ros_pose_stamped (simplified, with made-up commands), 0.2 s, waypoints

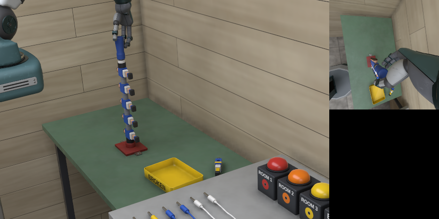R 539 265 1123, -48 -36 -80, 64 48 -60, 51, tips 15 14 124, 21 80 125, 4 79 125. Base. Camera -279 -1469 1600, 46 81 -37, 85 -52 -8
pose: {position: {x: 0.5394, y: 0.2650, z: 1.1228}, orientation: {x: -0.424, y: -0.849, z: 0.283, w: 0.141}}
gripper: {position: 0.0507}
thumb: {thumb_x: 0.0153, thumb_y: 0.0138, thumb_z: 0.1244}
index: {index_x: 0.0207, index_y: 0.0798, index_z: 0.1254}
middle: {middle_x: 0.0039, middle_y: 0.0791, middle_z: 0.1250}
base: {forward: 0.0000, left: 0.0000, turn_left: 0.000}

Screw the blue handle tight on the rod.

pose: {position: {x: 0.5383, y: 0.2653, z: 1.1226}, orientation: {x: -0.198, y: -0.928, z: 0.310, w: 0.066}}
gripper: {position: 0.0510}
thumb: {thumb_x: 0.0151, thumb_y: 0.0137, thumb_z: 0.1244}
index: {index_x: 0.0215, index_y: 0.0802, index_z: 0.1253}
middle: {middle_x: 0.0040, middle_y: 0.0792, middle_z: 0.1249}
